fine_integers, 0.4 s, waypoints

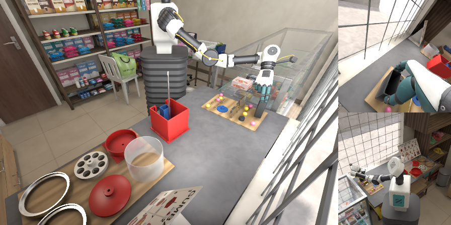R 548 -497 139, 15 -8 -99, -49 -87 0, 75, tips 15 1 125, 23 91 125, 6 91 125, -10 41 57, -21 40 52. Base. Camera 84 -1228 584, -6 79 -61, 100 6 -3
54820,-49686,13853,29882,-7771,2598,7502,1472,121,12480,2338,9118,12545,648,9128,12512,-970,4097,5740,-2139,4043,5223,0,0,0

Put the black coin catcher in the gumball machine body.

54516,-49646,16455,30826,-4222,2768,6035,1569,1814,12552,2273,8286,12574,649,8292,12433,-976,4124,5675,-2106,4056,5203,6,6,5
